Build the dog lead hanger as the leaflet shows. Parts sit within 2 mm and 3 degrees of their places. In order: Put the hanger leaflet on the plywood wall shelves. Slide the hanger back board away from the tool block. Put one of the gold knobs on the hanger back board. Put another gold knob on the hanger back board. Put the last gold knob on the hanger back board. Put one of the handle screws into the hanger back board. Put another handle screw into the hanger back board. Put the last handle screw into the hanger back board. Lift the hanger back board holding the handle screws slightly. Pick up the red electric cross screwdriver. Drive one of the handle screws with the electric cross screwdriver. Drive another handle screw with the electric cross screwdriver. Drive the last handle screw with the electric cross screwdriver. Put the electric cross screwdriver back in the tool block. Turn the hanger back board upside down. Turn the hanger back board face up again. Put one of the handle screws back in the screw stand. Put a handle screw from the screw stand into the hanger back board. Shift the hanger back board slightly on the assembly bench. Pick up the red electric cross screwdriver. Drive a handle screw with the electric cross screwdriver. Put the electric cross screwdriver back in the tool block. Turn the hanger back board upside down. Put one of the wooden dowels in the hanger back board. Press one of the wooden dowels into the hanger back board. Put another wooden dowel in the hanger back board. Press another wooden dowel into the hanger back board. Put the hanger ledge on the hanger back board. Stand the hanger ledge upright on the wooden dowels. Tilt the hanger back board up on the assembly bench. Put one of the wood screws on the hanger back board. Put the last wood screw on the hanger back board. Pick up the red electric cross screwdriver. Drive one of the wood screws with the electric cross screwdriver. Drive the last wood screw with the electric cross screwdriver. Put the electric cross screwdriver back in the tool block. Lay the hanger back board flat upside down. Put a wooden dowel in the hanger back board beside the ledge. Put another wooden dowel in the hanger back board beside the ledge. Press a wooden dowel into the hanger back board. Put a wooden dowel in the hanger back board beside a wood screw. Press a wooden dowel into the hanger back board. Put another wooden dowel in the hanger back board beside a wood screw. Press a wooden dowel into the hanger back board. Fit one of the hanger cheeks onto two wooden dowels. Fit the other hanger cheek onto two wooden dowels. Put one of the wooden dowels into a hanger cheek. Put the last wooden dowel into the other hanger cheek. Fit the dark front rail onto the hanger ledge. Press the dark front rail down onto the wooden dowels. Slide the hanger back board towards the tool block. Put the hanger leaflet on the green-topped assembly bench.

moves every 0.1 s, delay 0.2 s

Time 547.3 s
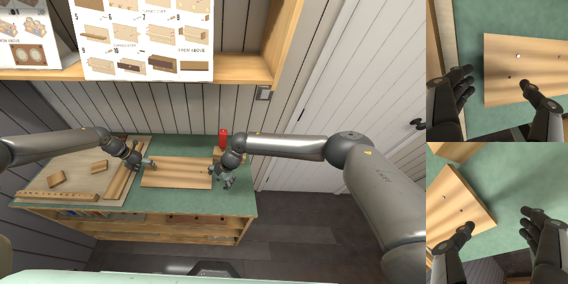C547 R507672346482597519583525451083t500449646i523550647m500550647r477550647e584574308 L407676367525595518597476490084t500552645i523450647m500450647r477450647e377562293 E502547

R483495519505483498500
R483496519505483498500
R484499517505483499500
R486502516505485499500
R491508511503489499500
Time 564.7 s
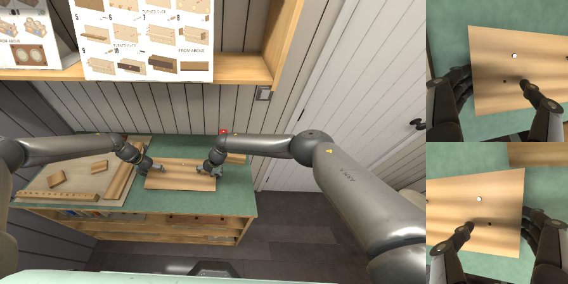C547 R494681360480596522598520498083t500448645i523549647m500549646r477549646e564576311 L418682364522596519598480491084t500552645i523450647m500450647r477450647e381564296 E502547

R494497497r500480499 L508497500r500514499
R495497497i500492500m500487500r500482499 L507496499i500516499
R497497497m500489500r500484499 L506496499m500512499r500511499
R498497497i500495500m500491500 L504496500i500512500r500509500
R500497497i500497500m500493500r500488499 L502495500m500508500r500507500
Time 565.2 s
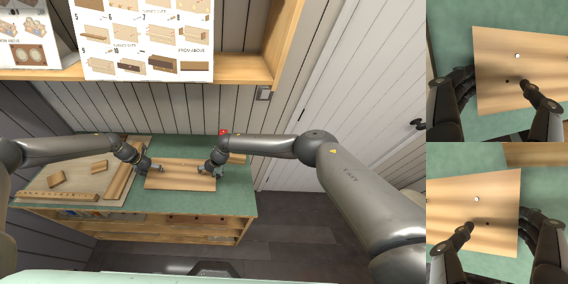C547 R495681360479595521598522499079t500448645i523545647m500545647r477544647e567576311 L417682363523596519597478490079t500552645i523455647m500455647r477456647e380564295 E502547

R502497497i500499500m500495499r500490499 L500495499i500508499m500506500r500505500
R504496497i500501500m500497499r500492499 L498496499i500505499m500503500r500502500
R507497498i500505500m500500499r500495500 L495497499i500503499m500501500r500499500
R509497498i500507499m500503500r500499500 L494496499i500499500m500498500r500495500
R509497498m500508500r500504500 L493496499i500495500m500492500r500491500
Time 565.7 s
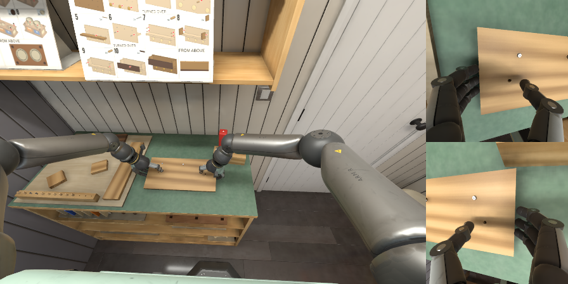C547 R497681359477595521597524499074t500448645i523543647m500540646r477538646e570575310 L415681364525595519597477489074t500552645i523461646m500460647r477460647e379564294 E502547

R506498499m500509500r500511500 L496498500i500490500m500491500r500492500
Ri500502500r500511500 Li500491500m500492500
Rr500509500 L500499499i500493500r500497500
hold
hold
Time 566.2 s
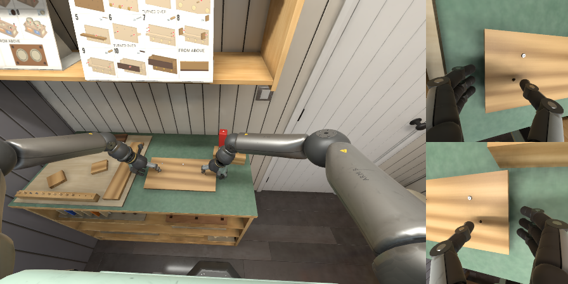C547 R500680360477595521597524499083t500448645i523550646m500549646r477547647e573575310 L413681364525595519597477489083t500552645i523453647m500451647r477451647e378563294 E502547

hold
R501486499t500504500i500498500m500498500r500498500 L501486499t500496500i500502500m500501500r500501500
R501474499500501500500t500507500i500495500m500494500r500495500 L501475499t500493500i500506500m500505500r500505500
R502470500500506501500i500495500 L502473500499496499500t500490500i500509500m500508500r500508500
R503474500499512502500t500504500i500494500r500495500 L502480499497492498500t500490500i500511500m500510500r500511500
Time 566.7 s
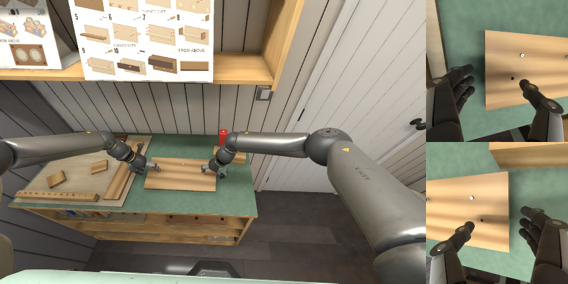C547 R500677360477595522597524499081t500450645i523550646m500549646r477549647e573574310 L413677364525595519597477489082t500550645i523451646m500451647r477451647e378562293 E502547

R504480503499516502500 L502488501496488497500t500492500i500511500m500511500r500511500
R503487503498518503500 L501495503495485496500i500512500m500512500r500512500
R503492502498518503500t500500501m500498500 L501499503494483496500t500494500i500512500m500512500r500512500
R502492501499519503500t500509500i500494500m500493500r500494500 L502498503494482496500t500491500i500512500m500512500r500512500
R501491500499519503500t500500501i500500501m500499500r500499500 L503498502494483496500t500489500i500512500m500512500r500512500
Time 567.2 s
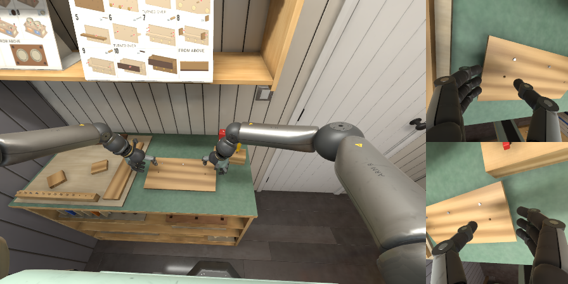C547 R501666361479594525592528474072t500454645i523543646m500544646r477543647e577569311 L413671365526595517595472510056t500540645i523467647m500466647r477466647e376559292 E502547

R502491500499518504500t500500499i500501500m500501500r500501500 L502498501494483496500t500488500i500512500m500512500r500512500
R501492500500518504500t500497500 L502498502495483496500t500488500i500505500m500507500r500506500
R501493500500518504500 L502498502495483495500t500487500i500505500m500506500r500506500
R501492500500518504500 L502499502494482495500t500495499i500503499m500504499r500504499
R502492501499518504500 L502498503494482496500t500484493i500512496m500512496r500512496
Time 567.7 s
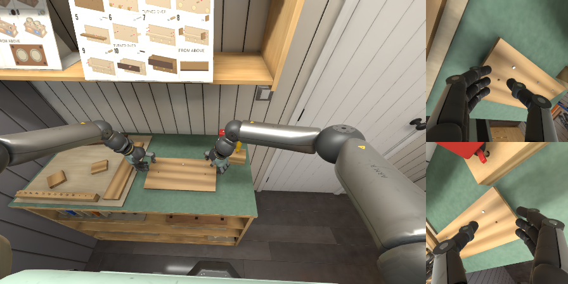C547 R501662362482594530578532446068t500456645i523542647m500542646r477542647e578571310 L413670367528595516586468540029t500527645i523481647m500480647r477480647e377561293 E502547

R501492501500518505500 L502498502494483496500t500498500i500502500m500502500r500502500
R502492501500518505500 L502498502494483496500t500498500m500501500r500501500
R503492501500518506500 L502498502494482496500t500488496i500504499m500505499r500505499
R503493502501518507500 L502498502494482496500t500502502i500498501m500498501r500498501
R504494502501517508500 L502499502494483496500t500500501i500501500m500499500r500499500
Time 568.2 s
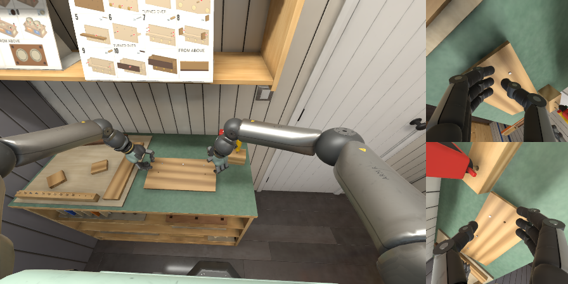C547 R502658363485592536549538422070t500455645i523543646m500542646r477543647e579573309 L414670369531594515562468572012t500516644i523486646m500487646r477487646e378564293 E502547

R504493503501516508500 L502498502494483496500t500506503i500496501m500496501r500496501
R504493504501516508500 L502498502494483496500
R504494503501517509500 L502499502494483496500
R504493503501517509500 L502498502494483496500
R504493503501516508500 L502498502493483496500
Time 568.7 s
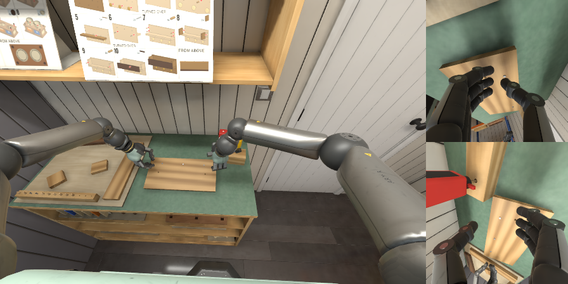C547 R503655366484589542517544412070t500455645i523543646m500543646r477543647e582576308 L415670371533593515533474591012t500516645i523485646m500486646r477486646e379566294 E502547

R504494503501516508500 L502498502493483496500
R504494503501517509500 L502498502493483496500
R504493503502517509500 L502498501493483496500
R504493503502516508500 L502498501493483497500
R504493503501517508500 L502499501493483497500
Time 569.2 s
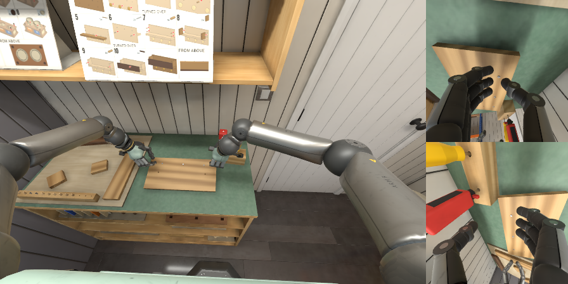C547 R505652368484586549481546413070t500455645i523543646m500543646r477543647e586579305 L415669373536592514500485599013t500516645i523485646m500486646r477486646e380569295 E502547

R503494503501517509500 L502498502493484496500
R503494503501517509500e500504499 L502499502493483496500
R504493504501516508500 L502498502493483496500e506502505
R504493504501516508500 L502498502492483496500
R503493503501517508500 L502497502492484497500
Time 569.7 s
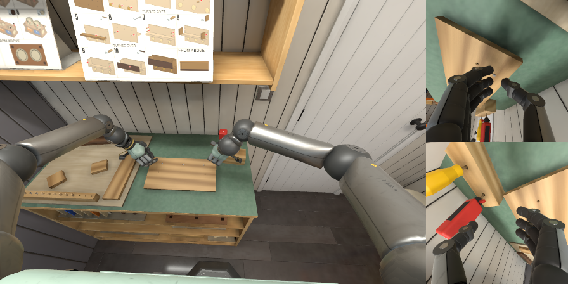C547 R507648371487582555448542426070t500455645i523543646m500543646r477543647e587582304 L416669374538591514468499595013t500516645i523485646m500486646r477486646e382571296 E502547

R503493502501517508500 L502499501492484497500
R504494503501516508500 L501498502493483497500
R504494503501516509500 L501498502492483497500
R504493503501517509500 L502498502492483496500
R504493503502517508500 L503499502492484496500
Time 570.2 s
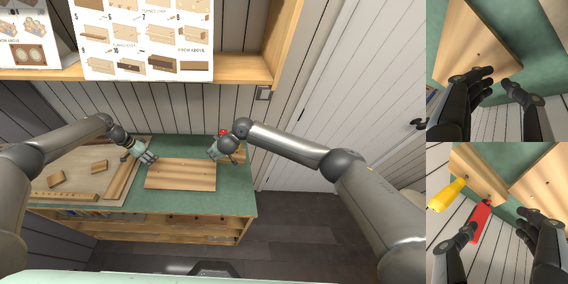C547 R509645373493580560422533447070t500455645i523543646m500543646r477543647e585585303 L416668376540591513441515579013t500516645i523485646m500486646r477486646e384572297 E502547

R503493504502517508500 L502499501492484497500
R503493503501517508500 L502498502492483497500
R504493503501517508500 L503497502492483497500
R504493503501517509500 L503498502491484497500
R503493503501516509500 L502498502491484497500
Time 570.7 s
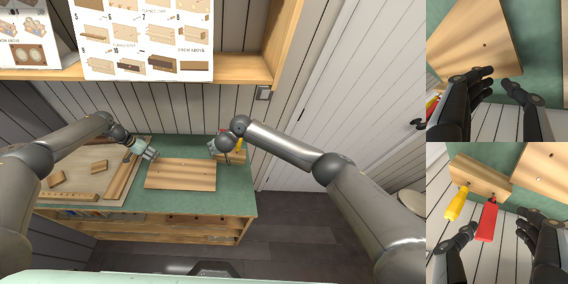C547 R510642376500578563405520475070t500455645i523543646m500543646r477543647e581589303 L417668378542590512421530553013t500516645i523485646m500486646r477486646e388574299 E502547

R504493504501517508500 L503498502491484496500
R503494504501517508500 L502498502492484497500
R503499507501515507500 L502498501492484497500
R504504510501512506500 L502498501491483497500
R504509511501507504500 L503498501491483497500
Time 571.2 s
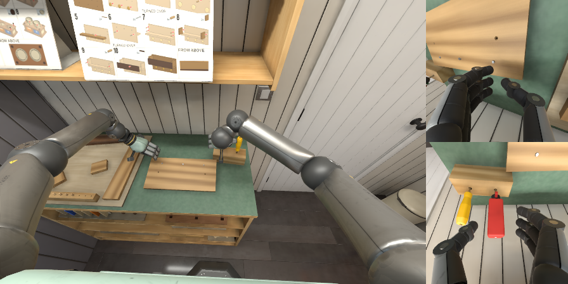C547 R512639379507577563400504506070t500455645i523543646m500543646r477543647e575593302 L417668380545589510412542522013t500516645i523485646m500486646r477486646e393576303 E502547

R504511510501503502500 L504498502492484497500
R503506506 L503500501492486497500
R502501501 L503502501493487497500
L503508501496491498500
L502512500498496500500
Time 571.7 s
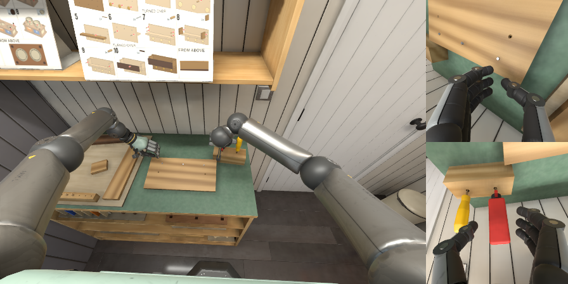C547 R513644384510577563401500515070t500455645i523543646m500543646r477543647e574593302 L418668382547588510413548488013t500516645i523485646m500486646r477486646e401577307 E502547

L502507499
hold
hold
hold
hold
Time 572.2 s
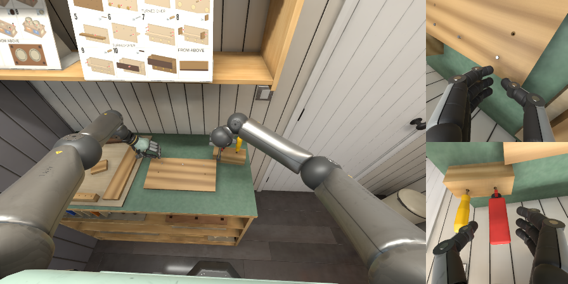C547 R513644384510577563401500515070t500455645i523543646m500543646r477543647e574593302 L418672384547588510414548482013t500516645i523485646m500486646r477486646e411578311 E502547

hold
hold
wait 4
L501502496500499500500
L501506495
L502507495
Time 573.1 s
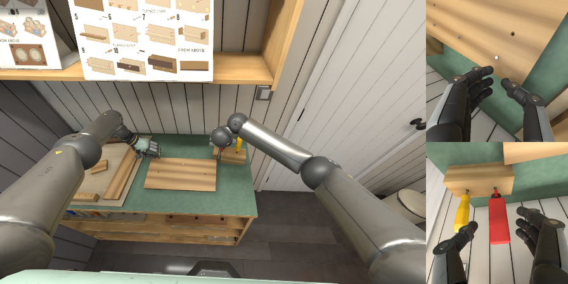C547 R513644384510577563401500515070t500455645i523543646m500543646r477543647e575593302 L418673384547588510414548482013t500516645i523485646m500486646r477486646e411578311 E502547

L502505496
L503503498
hold
L504502499t500504502
L503503499t500505502
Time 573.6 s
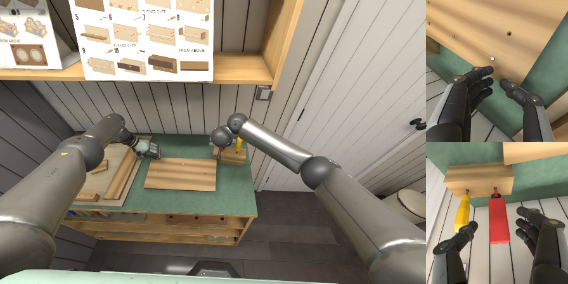C547 R513644384510577564401500515070t500455645i523543646m500543646r477543647e575593303 L417676384547588510414548481010t500514643i523485646m500486646r477486646e412580311 E502547

hold
L503502498t500506502
L503502498t500507503
L504502498
L503502498t500508503
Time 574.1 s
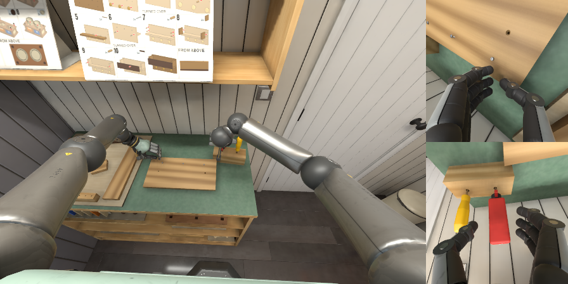C547 R513644384510577564401500515070t500455645i523543646m500543646r477543647e574593303 L417676385547588510414548481010t500514644i523485646m500486646r477486646e412580311 E502547

L503503498500500499500t500508503
Lt500508503
L503503497
L503503497t500509503
L503503497
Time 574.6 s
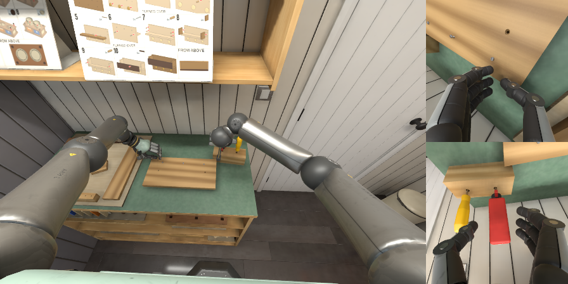C547 R513644384510577563401500515070t500455645i523543646m500543646r477543647e574593303 L417677386548587510415549481012t500515644i523485646m500486646r477486646e413581311 E502547

hold
hold
Lt500510503
hold
hold
Lt500511503
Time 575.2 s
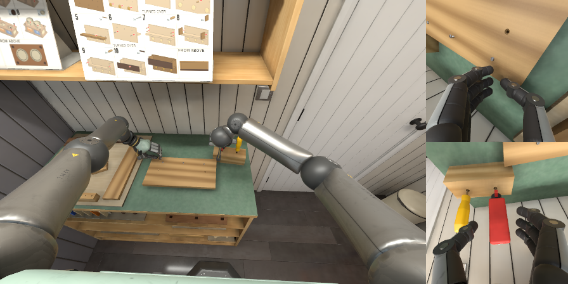C547 R513644384510577564401500515070t500455645i523543646m500543646r477543647e574593303 L417677386548587510415549481012t500515644i523485646m500486646r477486646e414581311 E502547

Lt500511504
hold
hold
R501508506t500501500i500499500m500499500r500499500
R501517512t500505500i500495500m500496500r500495500
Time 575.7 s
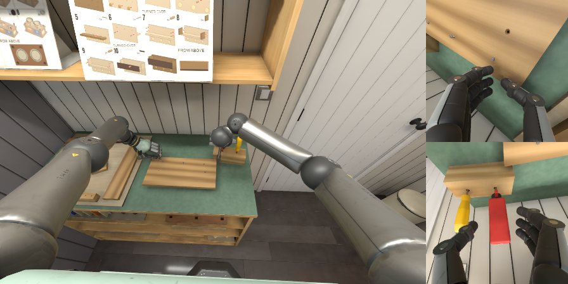C547 R513644384510577564401500515070t500455645i523543646m500543646r477543647e574593303 L418677386548587510415549481012t500516644i523485646m500486646r477486646e414581311 E502547

R503521516499501500500t500504500i500498500m500498500r500498500 Lt500511503
R503519515t500519497i500491499m500490499r500491499
R502515512t500502500i500498500m500498500r500498500
R502511509t500508499i500495500m500495500r500495500
R501505504t500494501i500501501m500502501r500501501 Lt500512503
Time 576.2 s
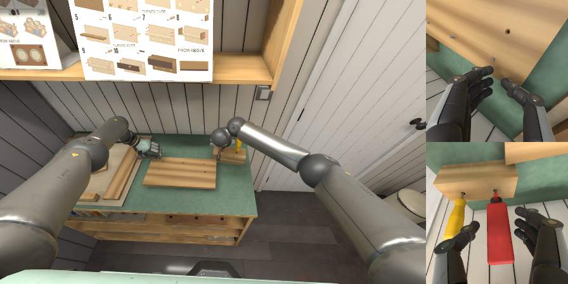C547 R514652390510577562401500516060t500461645i523539646m500539646r477539646e573591304 L418677386548587510415549481013t500516645i523485646m500486646r477486646e414581311 E502547

R501501500501500500500r500501500
Ri500502500
Rm500501500
Rt500499500 Lt500511503
hold
